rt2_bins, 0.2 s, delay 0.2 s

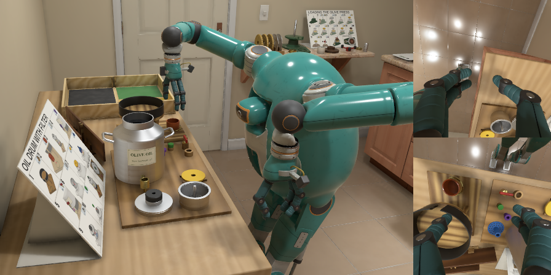R 373 -221 175, -1 1 -100, -21 98 1, 109, tips 0 -64 145, 12 62 147, -12 62 147. L 268 464 140, 0 0 -100, 99 12 0, 37, tips 0 28 146, 12 -27 147, -12 -27 147. Base. Camera 660 1165 683, -27 -87 -42, -96 28 4

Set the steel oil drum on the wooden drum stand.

0 148 159 140 127 127 142 33 128 128 128 128 128 128 128 128 128 128 128 128 128 128 128 178 128 128 128 128 128 128 128 128 128 128 128 128
